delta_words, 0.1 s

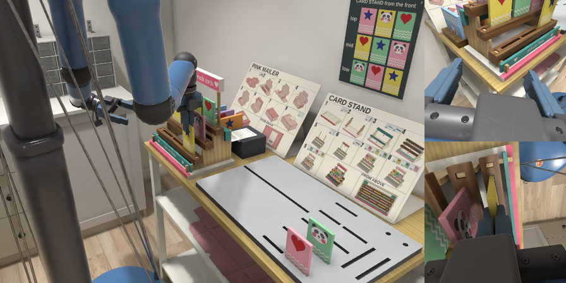R -89 510 1145, 1 100 0, -85 0 -53, 7. L -338 547 1364, 95 25 -17, -23 19 -96, 94. Base. Camera 666, 0 44 90, 100 1 0

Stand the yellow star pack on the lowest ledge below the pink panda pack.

R down 4 close 3 L right 0 B500500500
